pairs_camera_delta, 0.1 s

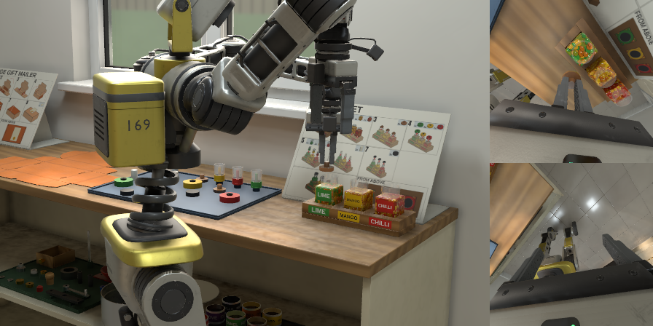R 164 -79 1441, -1 97 23, 37 21 -90, 110. L 204 -10 1871, -2 97 22, 100 2 -3, 12. Base. Camera 1427, 1 -97 -23

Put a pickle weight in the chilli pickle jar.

R: position x=+0 y=+0 z=+0 rotation rx=+0.0 ry=+0.0 rz=+0.1 | L: position x=+58 y=-9 z=-20 rotation rx=+0.1 ry=+0.2 rz=-0.4 grip=-4 | base forward=+0 left=+0 turn_left=+0.0
